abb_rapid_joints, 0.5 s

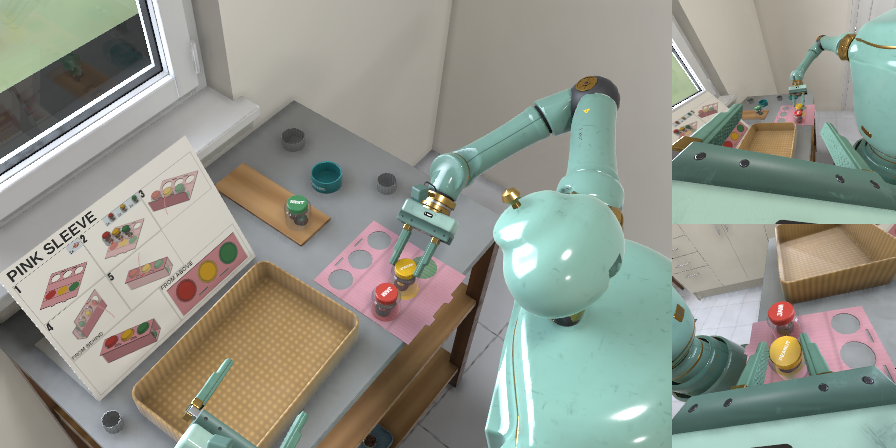R joints 25 94 -41 124 -44 41 -103, 393 -259 69, 19 82 -54, 97 -24 -1, 44. L joints 61 54 -16 104 -71 94 -101, 477 205 338, -7 -98 -17, -90 13 -41, 110. Torso joints 198. Base. Camera 243 558 1189, 22 -60 -77, -94 -34 -1
T_ROB_R: MoveAbsJ [25.0,94.4,-41.2,124.5,-43.7,40.8,-102.8], vmax, fine, tool0;
T_ROB_R: g_MoveTo 43.6;
T_ROB_L: MoveAbsJ [61.2,53.6,-16.1,103.6,-70.7,94.5,-100.6], vmax, fine, tool0;
T_ROB_L: g_MoveTo 110.0;
Set_torso [198.3];
Set_base [0.0,0.0,0.0];

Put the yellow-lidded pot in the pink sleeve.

T_ROB_R: MoveAbsJ [25.4,94.9,-40.9,124.8,-43.4,40.9,-102.4], vmax, fine, tool0;
T_ROB_R: g_MoveTo 35.8;
